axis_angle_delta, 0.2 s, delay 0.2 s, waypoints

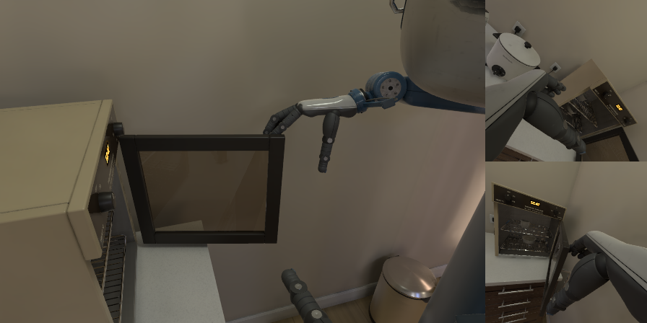R 356 -29 1244, 25 42 -87, 90 23 37, 136, tips 21 -16 175, 30 149 177, 6 149 178, -18 150 173, -40 147 146. L 240 444 1260, 90 -41 -12, -40 -91 14, 136, tips 21 15 175, 30 -148 177, 6 -149 178, -18 -150 173, -40 -147 146. Camera 125 657 1652, 42 -74 -52, -87 -50 0

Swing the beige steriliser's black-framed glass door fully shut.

right position: -3.2 10.3 -0.5; rotation: -0.43 -0.25 0.87 12.2; thumb: 0.0 0.0 0.0; index: 0.0 0.0 0.0; middle: 0.0 0.0 0.0; ring: 0.0 0.0 0.0
left position: 0.1 0.0 0.0; rotation: 0.97 -0.03 -0.23 0.1
